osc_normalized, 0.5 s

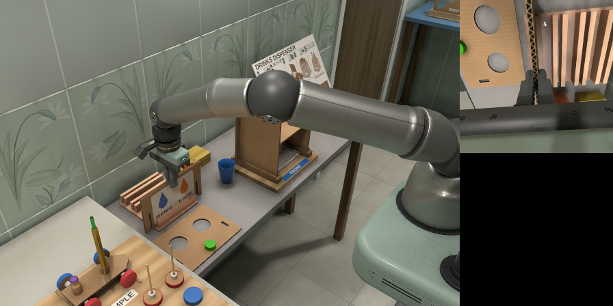R 656 225 126, 1 0 -100, 100 1 1, 5. Base. Camera -73 820 881, 53 -62 -58, -76 -65 0

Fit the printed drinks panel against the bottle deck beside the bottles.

[-0.014, -0.016, 0.227, 0.000, 0.000, 0.000, 1.00, 0.000, 0.000, 0.000]
